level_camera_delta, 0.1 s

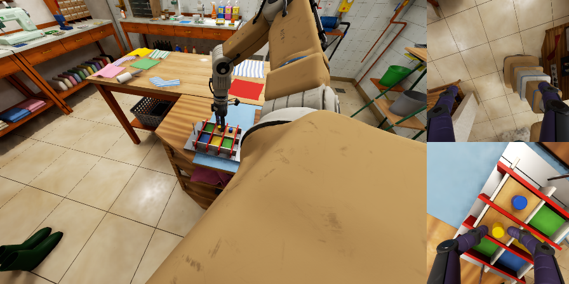R 32 491 508, 1 100 0, 26 -1 -97, 30, tips 0 -24 146, 0 23 146. L -441 226 -211, 0 100 0, 50 0 87, 126, tips 0 75 146, 0 -74 147. Base. Head -60 50. Camera 566, 0 77 64, 100 0 0

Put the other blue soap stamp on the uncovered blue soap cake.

R499499500500500500503t500499500i500502500 L500500500
